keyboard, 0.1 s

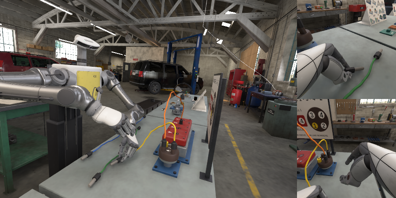R -72 249 561, 38 80 46, 84 -10 -53, 22, tips 14 24 134, 16 78 135, 7 47 80, -11 44 71. L -103 439 666, -39 84 -38, -70 0 71, 2, tips 16 -36 133, 17 -61 135, 7 -47 71, -11 -45 62. Base. Camera 461, 1 18 98, 100 -8 0

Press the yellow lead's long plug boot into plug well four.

R> x1 L> d4 r6 w1 i1 e1 l3 x2 middle 0 -1 -1 ring 0 -1 -1
